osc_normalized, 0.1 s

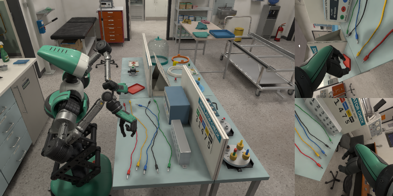R 373 -465 245, -9 -37 -93, 98 -17 -2, 12, tips 16 26 124, 16 64 125, 6 43 73, -10 40 66, -22 39 60. L 387 150 122, -2 69 -72, -100 -2 0, 15, tips 15 -25 124, 16 -67 125, 6 -43 74, -10 -41 66, -22 -39 60. Base. Camera 317 -1242 953, 16 83 -53, 98 -19 1

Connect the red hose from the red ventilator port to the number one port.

[-0.023, -0.034, -0.106, -0.047, 0.013, -0.016, 0.88, 0.004, 0.058, -0.014, 0.008, -0.050, -0.016, 0.000, 0.000, 0.000, 0.000, 0.003, -0.008, 0.000, 0.000, 0.000, 0.001, 0.002, -0.040, 0.000, 0.000, 0.000, 0.80, 0.000, 0.000, 0.000, -0.002, -0.010, 0.003, 0.000, 0.000, 0.000, 0.000, 0.000, 0.000, 0.000, 0.000, 0.000, 0.000, 0.000, 0.000]
